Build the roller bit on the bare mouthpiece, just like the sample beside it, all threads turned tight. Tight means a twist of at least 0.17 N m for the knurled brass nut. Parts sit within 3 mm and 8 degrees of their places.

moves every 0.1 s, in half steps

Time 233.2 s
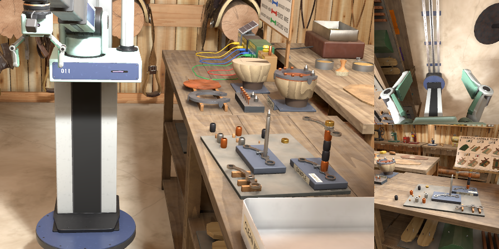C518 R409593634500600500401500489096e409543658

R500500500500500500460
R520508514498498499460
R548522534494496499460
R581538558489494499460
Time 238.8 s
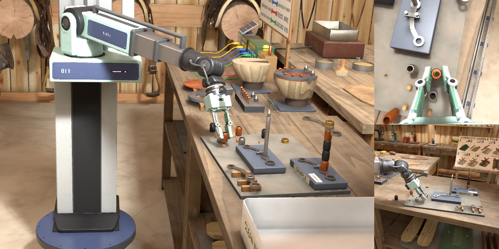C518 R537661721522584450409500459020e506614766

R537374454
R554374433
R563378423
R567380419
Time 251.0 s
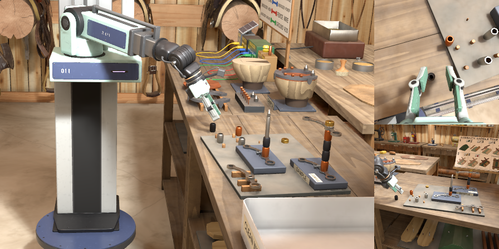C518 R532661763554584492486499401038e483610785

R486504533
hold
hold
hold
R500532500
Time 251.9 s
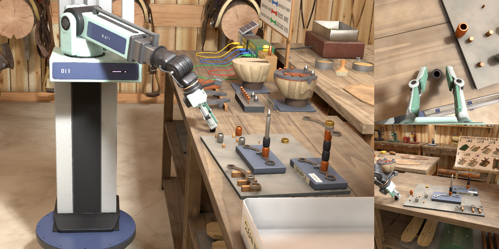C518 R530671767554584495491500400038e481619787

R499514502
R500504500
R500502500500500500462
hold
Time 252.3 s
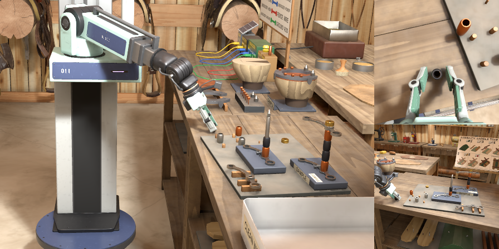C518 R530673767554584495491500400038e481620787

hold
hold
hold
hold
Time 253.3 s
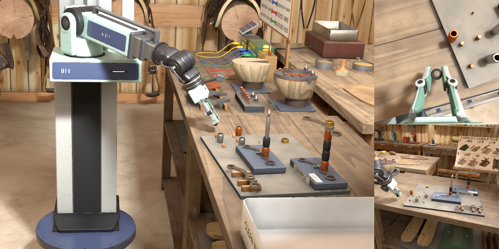C518 R531665764554584493487500401020e483612784

R554412375500532500500
R556414367500534500500
R558416368498534499500
R558416368498536499500
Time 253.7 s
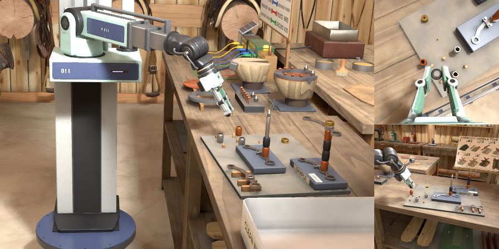C518 R541648741551584482467500406020e494600769

R559416366498536499500
R557414365498536499500
R557418365498534499500
R558424364500534500500
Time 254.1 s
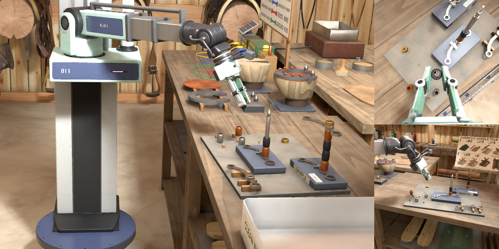C518 R550636721547584473450500413020e507588753

R559436360500534500500
R560450358500534500500
R557466370498530499500
R548480390498526499500
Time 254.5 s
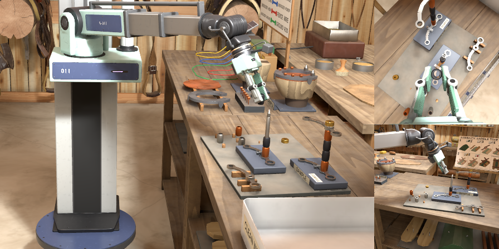C518 R561624695540584464432500427020e522580734

R531492430
R514498465
hold
hold
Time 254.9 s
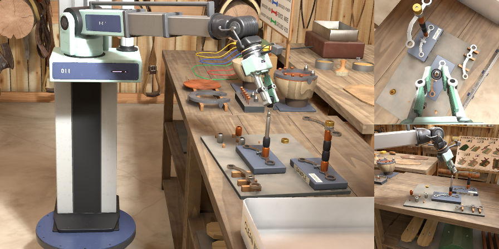C518 R565623686537584460427500431020e527579727

hold
R499518502
R500536500
R500550500500502500500
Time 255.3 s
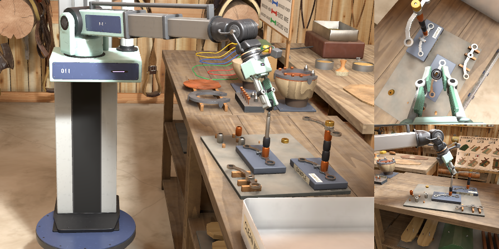C518 R565627686537584460427500431020e527581727

R500556500
R499572502
R500588500
R500586500
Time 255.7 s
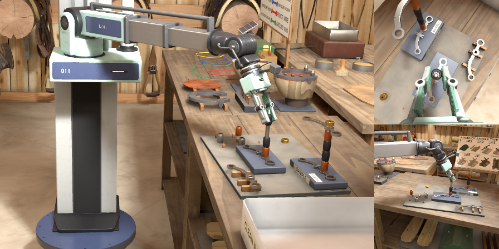C518 R565640686537584460427500432020e527591727

R500572500
R500542500
R500520500
hold
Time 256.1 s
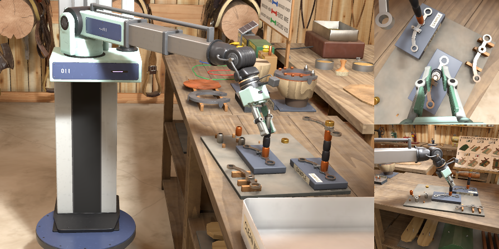C518 R565647686537584460427500432020e527599727

hold
hold
R500500500500500500518
hold
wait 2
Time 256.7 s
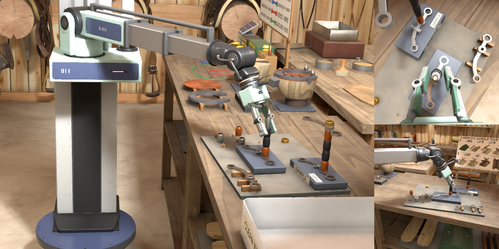C518 R565647686537584460427500432038e527599727

hold
hold
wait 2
R477492529500506500500
R456486561500514500500
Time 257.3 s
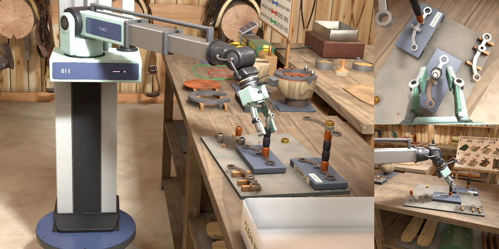C518 R563647688536584459426500433038e527599728

R449492604500528500500
R459508629500544500500
R476526644500554500500
R481532648500558500500
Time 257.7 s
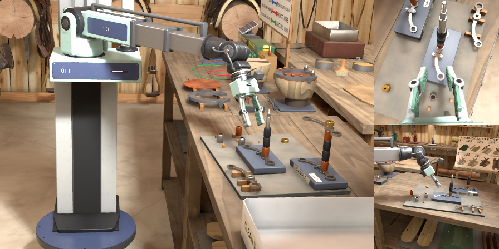C518 R557648709525584452412500453038e523600750

R483534649500558500500
R483536649500560500500
R483536649500560500500
R485536645500558500500
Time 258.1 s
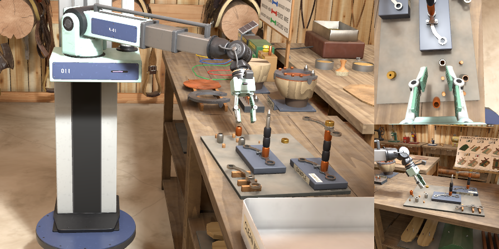C518 R554653731510584446402500482038e528605776

R485532630500552500500
R487526607500542500500
R493514567500528500500
hold
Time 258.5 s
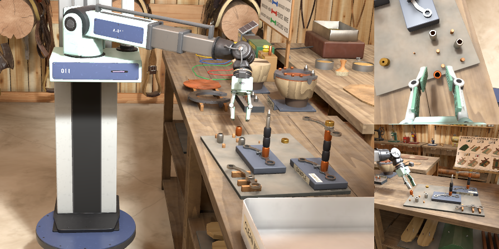C518 R552658752495583445400500509038e532609793

hold
R500502500
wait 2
R500532500
R500560500
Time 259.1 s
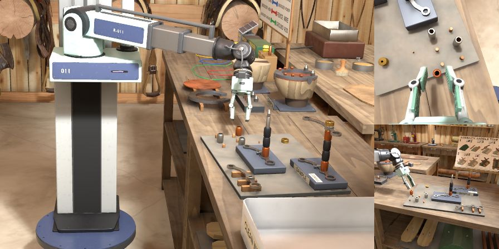C518 R552659752494584445401500510038e532610794

R500570500
R502554501
R501530503
hold
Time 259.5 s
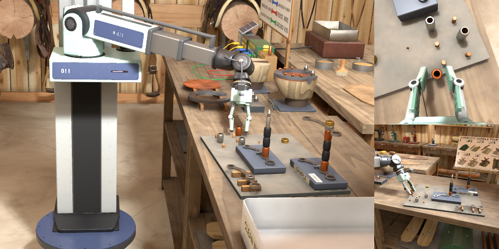C518 R552668752494583445401500510038e533618794

hold
R500500500503500499462
hold
R498500499500500500500
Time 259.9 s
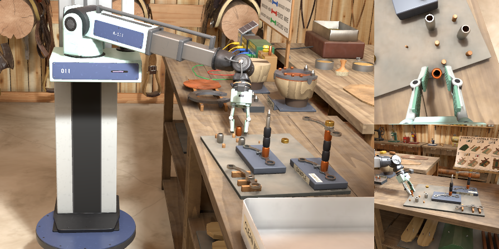C518 R552669752495584446400500510034e533618794

hold
R500500500
hold
hold
R503462488500494500500
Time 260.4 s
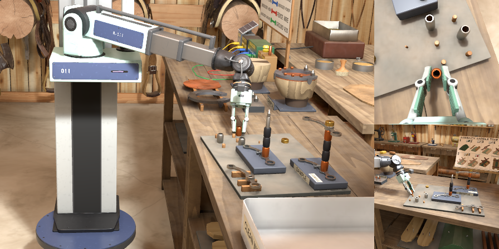C518 R552669752494584446400500510020e533619794

R506426469500484500500
R512398437500472500500
R518396407500462500500
R523400385500456500500
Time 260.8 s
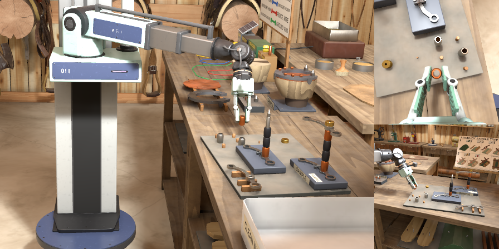C518 R553658746500584446400500500020e531607787

R525402377500454500500
R524402374498452499500
R524402374498452499500
R524402374498452499500
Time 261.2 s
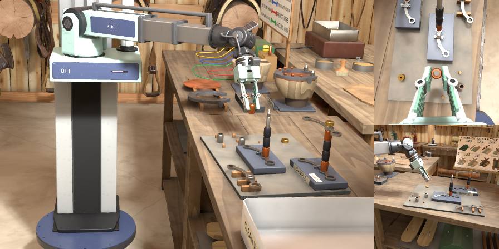C518 R558639723516584449405500470020e528592767

R525406372498452499500
R526420369500452500500
R527440362500452500500
R526466371498458499500
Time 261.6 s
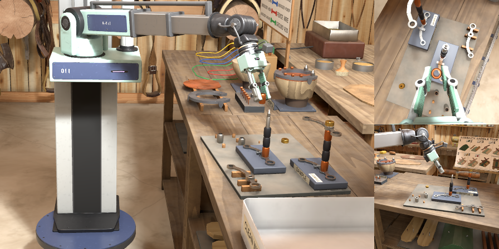C518 R562625701530584455417500444020e527580743

R521488390498466499500
R513500431498478499500
hold
R502502492
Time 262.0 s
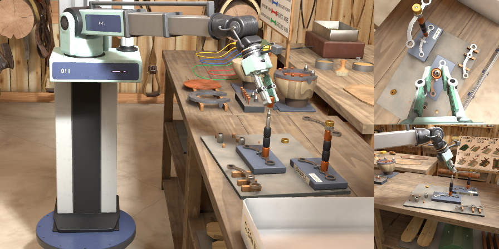C518 R565623686537584460427500432020e527579727

hold
hold
R499518502
R498534504
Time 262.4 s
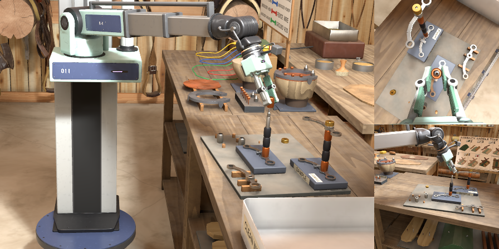C518 R565624686537584460427500432020e527579727

R498548504
R499548502
R500546500
R500544500
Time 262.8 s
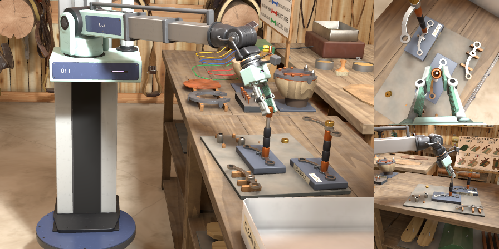C518 R565631686537584460427500432020e527586727

R500542500
R500538500
R500528500
hold
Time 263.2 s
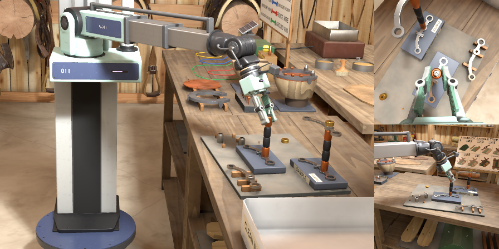C518 R565639686537584460427500432020e527592727

hold
hold
R500500500500500500517
hold
hold
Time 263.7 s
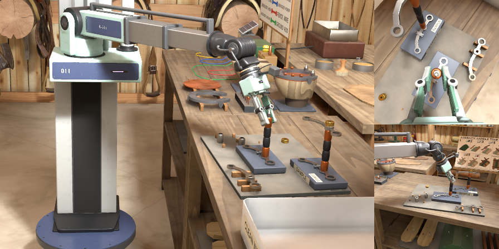C518 R565639686537584460427500432024e527593727

hold
hold
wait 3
R473490525503504504505
R442484543508508506500
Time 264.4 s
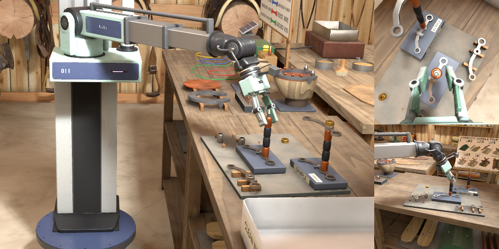C518 R564639687537584460427500432037e526592728

R413488534516520512500
R403506499525528518500
R431530441529536523500
R465546397534538522500
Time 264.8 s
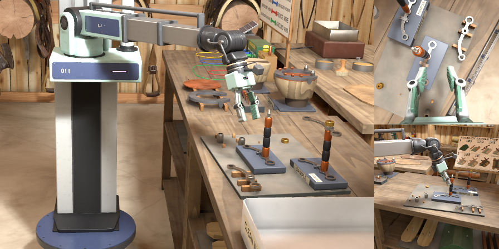C518 R550639689524591466418501443042e520589727

R493556369534540521500
R505560359537538520500
R507558359536538517500
R507554364537538515500
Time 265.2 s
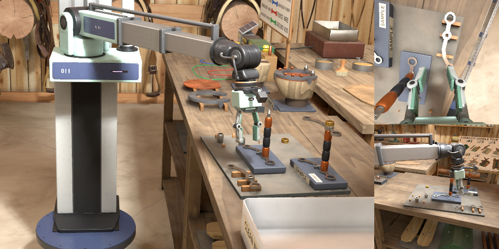C518 R549647669509598480408500460042e530593696

R504550378532534511500
R505542401527528508500
R502524439518518504500
R500510471508508502500
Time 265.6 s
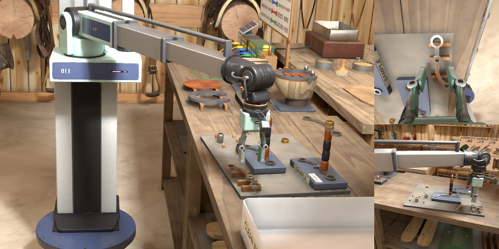C518 R550656648500600499402500480042e536599669

hold
hold
hold
hold
R500532500
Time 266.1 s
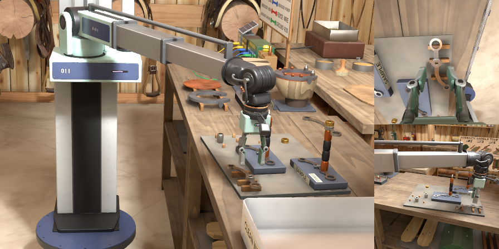C518 R550656647500600500402500481042e536599668

R500558500500502500500
R500570500
R500554500
R499530502
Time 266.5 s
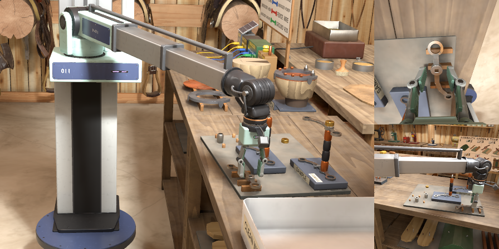C518 R550665647500600500402500482042e536608668

hold
R500504500
R500500500500500500460
R500498500500500500460
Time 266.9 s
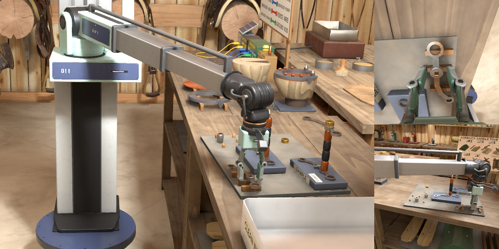C518 R550667647500600500402500482042e536609668

R500500500500500500460
R500500500500500500460
R500500500500500500475
hold
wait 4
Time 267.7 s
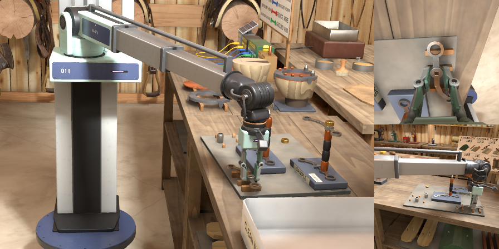C518 R550667647500600500402500482025e536609668

R504460511
R508420526
R517386557
R526378585
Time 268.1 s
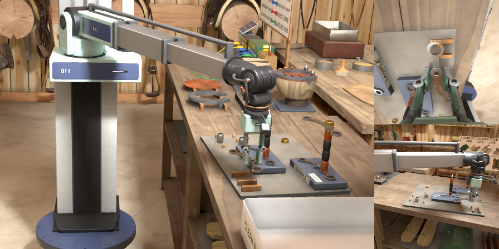C518 R551654653500600500402500482025e536600672

R532380606500498500500
R533380613
R533382613
R532384610
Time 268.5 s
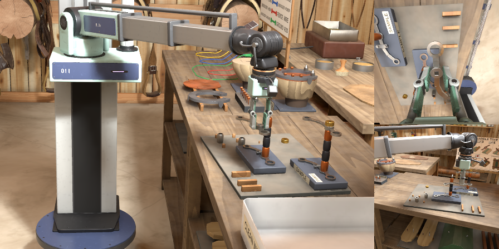C518 R557634671500600499402500481025e541582689

R529396598
R523414582
R516446552
hold
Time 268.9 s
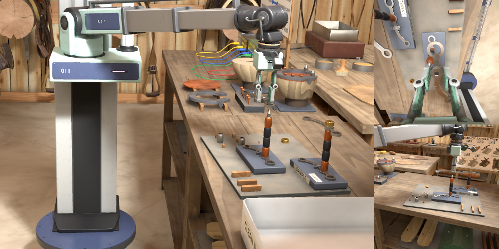C518 R561620684500600499402500481025e544568703

hold
R500500500
hold
hold
R515512505
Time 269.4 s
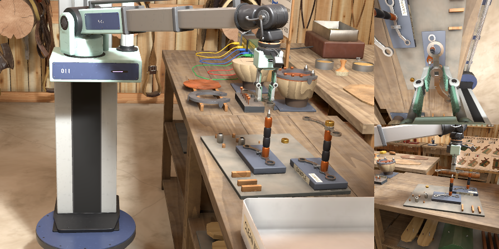C518 R561620685500600500402500481025e544567703

R530526507
R532532508
R520530505
R505526503
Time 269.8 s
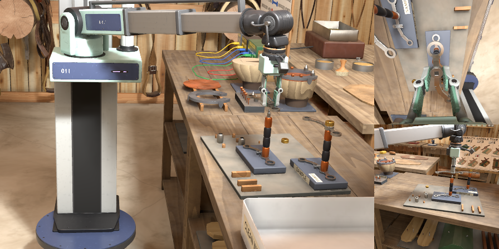C518 R565624686500600500402500481025e548571704

R500526500
R500528500
R498528499
R498528499
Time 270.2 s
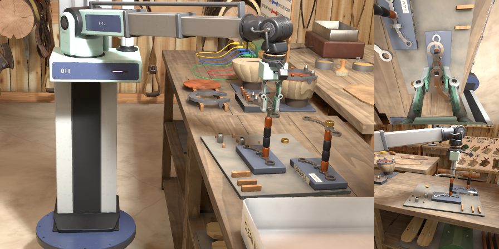C518 R565629686500600500402500481025e548576704

R500528500
R500518500500498500500
R500510500
hold
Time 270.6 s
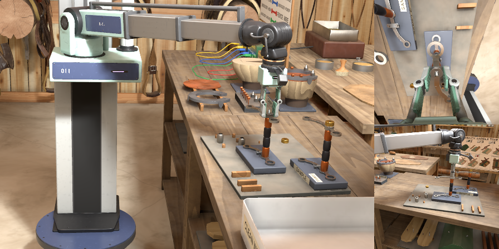C518 R565633686500600500402500480025e548579704

hold
R500502500500500500515
hold
hold
R500502500
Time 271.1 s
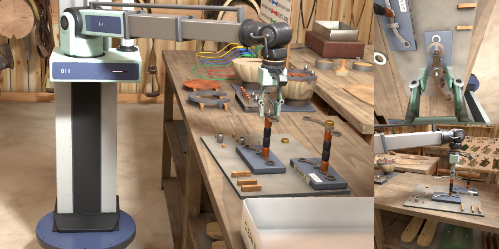C518 R565633686500600500402500480037e548579704

hold
hold
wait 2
R503464504500494500500
R507436514500482500500
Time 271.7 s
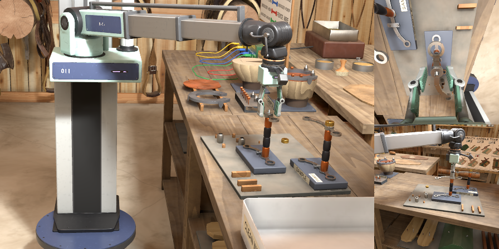C518 R565633686500600500402500479040e548578704

R523436549500454500500
R539470587500428500500
R551522608500410500500
R553558613500404500500
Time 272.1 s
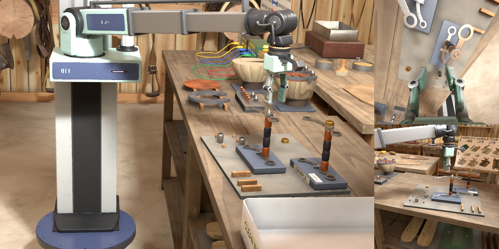C518 R571626697500600500415500447040e553572715

R549582607500404500500
R548592604500402500500
R548592604500402500500
R548592604500402500500
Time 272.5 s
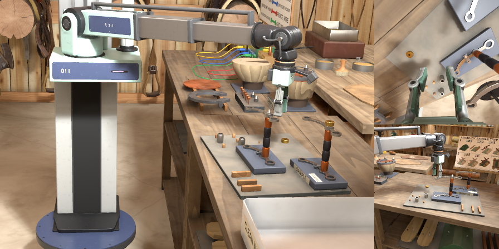C518 R580642718500600500464500407040e559585732

R547590602500404500500
R545590601500406500500
R542578588500416500500
R532564573500430500500
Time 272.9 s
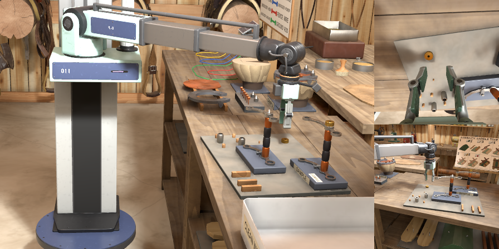C518 R587657734500600500516500401040e566599747

R521540545500456500500
R509520522
hold
hold
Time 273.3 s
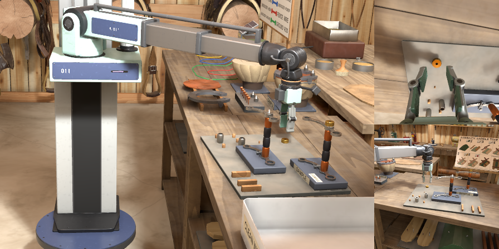C518 R589660738500600500530500405040e568603752

hold
R498530499
R498556499
R498568499
R499554497
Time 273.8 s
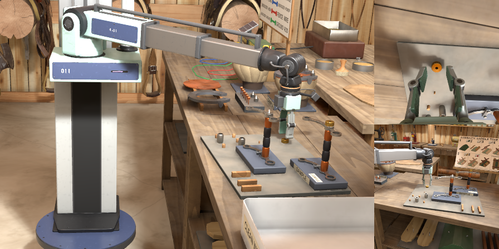C518 R589667738500600500529500404040e568609752

R498528499
R500512500
hold
R500502500500500500460
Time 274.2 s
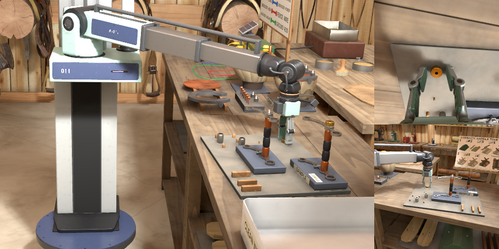C518 R589671738500600500529500404040e568613752

R500500500
hold
hold
hold
hold
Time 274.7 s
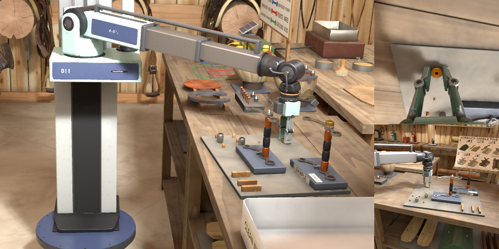C518 R589671738500600500529500404023e568613752

R494460488
R488422474
R475388446
R464382421502494501500
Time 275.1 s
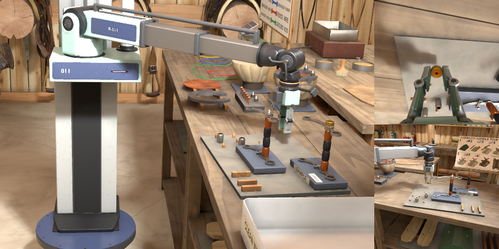C518 R587661734500600500530500404023e567604749

R458390405502462501500
R456398402500424500500
R455406404500390500500
R457412404500374500500
